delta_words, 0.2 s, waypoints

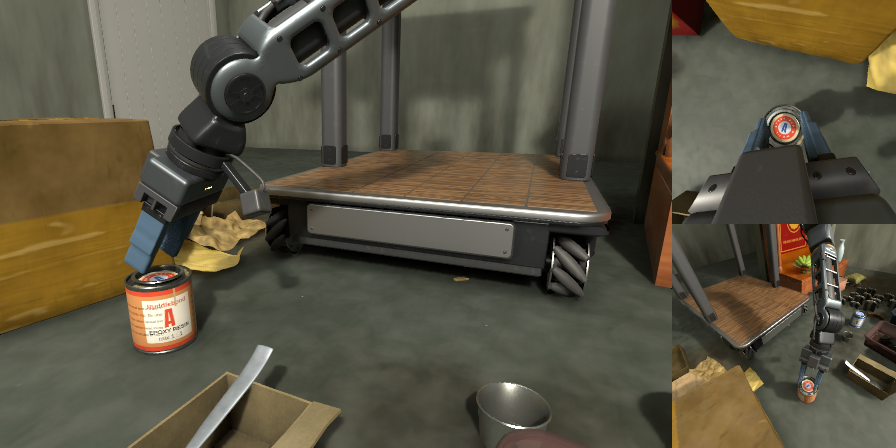R -216 164 488, -50 85 13, 24 0 97, 46. Camera 279, 0 26 96, 100 1 0

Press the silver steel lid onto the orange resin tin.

R down 3 near 3 tipaway 0
